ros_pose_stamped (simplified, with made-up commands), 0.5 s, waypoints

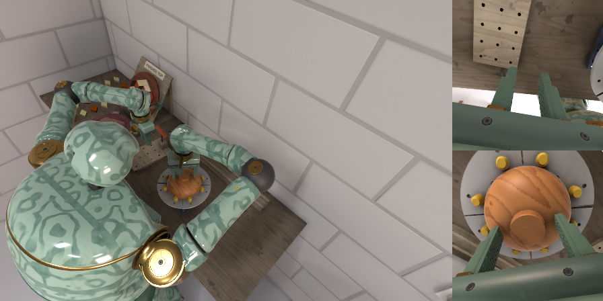R 390 -13 175, -1 0 -100, -72 69 1, 70. L 410 219 192, 0 0 -100, -24 -97 0, 29. Base. Camera -29 -420 992, 58 33 -75, 59 -80 10
right_pose: {position: {x: 0.3896, y: -0.0127, z: 0.1748}, orientation: {x: 0.392, y: -0.920, z: -0.002, w: 0.003}}
right_gripper: {position: 0.0697}
left_pose: {position: {x: 0.4100, y: 0.2195, z: 0.1918}, orientation: {x: -0.993, y: 0.120, z: 0.000, w: 0.001}}
left_gripper: {position: 0.0287}
base: {forward: 0.0000, left: 0.0000, turn_left: 0.000}

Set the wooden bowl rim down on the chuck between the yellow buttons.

right_pose: {position: {x: 0.3850, y: -0.0250, z: 0.2430}, orientation: {x: 0.390, y: -0.921, z: -0.001, w: -0.002}}
left_pose: {position: {x: 0.4094, y: 0.2193, z: 0.1922}, orientation: {x: -0.992, y: 0.123, z: -0.001, w: 0.000}}
